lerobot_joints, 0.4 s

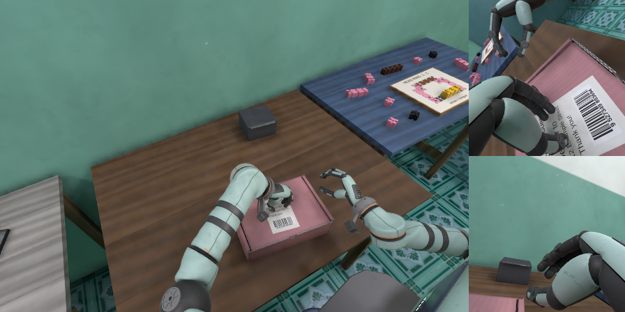R joints -7 37 -33 141 -33 -76 126, 395 -222 144, 82 17 -54, 53 -58 62, 22, tips 13 22 105, 18 57 106, 4 57 105. L joints 68 21 -58 83 108 -78 -15, 437 -85 99, 0 0 -100, 21 98 0, 28, tips 13 -19 104, 18 -59 105, 3 -60 106. Torso joints 276. Base. Camera 190 229 768, 55 -37 -75, -61 -79 -5
{"right_j1.pos": -6.8, "right_j2.pos": 37.4, "right_j3.pos": -33.4, "right_j4.pos": 141.1, "right_j5.pos": -32.6, "right_j6.pos": -75.8, "right_j7.pos": 125.6, "right_grip.pos": 27, "right_thumb_x.pos": 12.8, "right_thumb_y.pos": 22.1, "right_thumb_z.pos": 104.7, "right_index_x.pos": 17.7, "right_index_y.pos": 56.6, "right_index_z.pos": 105.5, "right_middle_x.pos": 3.6, "right_middle_y.pos": 56.6, "right_middle_z.pos": 105.3, "left_j1.pos": 68.4, "left_j2.pos": 21.4, "left_j3.pos": -58.2, "left_j4.pos": 82.8, "left_j5.pos": 108.2, "left_j6.pos": -78.4, "left_j7.pos": -15.4, "left_grip.pos": 35, "left_thumb_x.pos": 12.6, "left_thumb_y.pos": -18.8, "left_thumb_z.pos": 104.1, "left_index_x.pos": 17.7, "left_index_y.pos": -59.4, "left_index_z.pos": 104.9, "left_middle_x.pos": 3.5, "left_middle_y.pos": -60.0, "left_middle_z.pos": 105.5, "t1.pos": 275.6, "forward.pos": 0.0, "left.pos": 0.0, "turn_left.pos": 0.0}

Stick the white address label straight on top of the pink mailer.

{"right_j1.pos": -8.0, "right_j2.pos": 44.0, "right_j3.pos": -25.8, "right_j4.pos": 140.1, "right_j5.pos": -27.1, "right_j6.pos": -71.6, "right_j7.pos": 128.1, "right_grip.pos": 27, "right_thumb_x.pos": 12.9, "right_thumb_y.pos": 21.9, "right_thumb_z.pos": 104.4, "right_index_x.pos": 18.1, "right_index_y.pos": 57.0, "right_index_z.pos": 105.7, "right_middle_x.pos": 3.6, "right_middle_y.pos": 57.0, "right_middle_z.pos": 105.2, "left_j1.pos": 65.7, "left_j2.pos": 24.9, "left_j3.pos": -59.8, "left_j4.pos": 92.6, "left_j5.pos": 104.8, "left_j6.pos": -76.9, "left_j7.pos": -9.9, "left_grip.pos": 35, "left_thumb_x.pos": 12.8, "left_thumb_y.pos": -19.2, "left_thumb_z.pos": 104.2, "left_index_x.pos": 17.6, "left_index_y.pos": -59.5, "left_index_z.pos": 104.9, "left_middle_x.pos": 3.5, "left_middle_y.pos": -60.4, "left_middle_z.pos": 105.7, "t1.pos": 275.7, "forward.pos": 0.1, "left.pos": 0.2, "turn_left.pos": 0.0}
